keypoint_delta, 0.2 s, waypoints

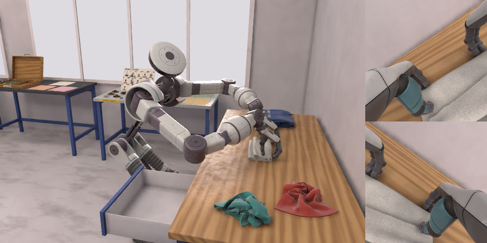R 519 754 1676, -8 100 2, 96 8 -25, 41, tips 21 28 154, 30 89 155, 6 89 154. L 570 756 1890, -7 100 1, -97 -7 25, 45, tips 22 -25 153, 30 -91 154, 6 -91 154. Base. Camera 1587, 0 31 95, 100 0 0

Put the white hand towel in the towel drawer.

R499503500496499500505500498t500500500i500500501m500500501 L500503500496500501504500499t500500500i500500500m500500500 B500500500
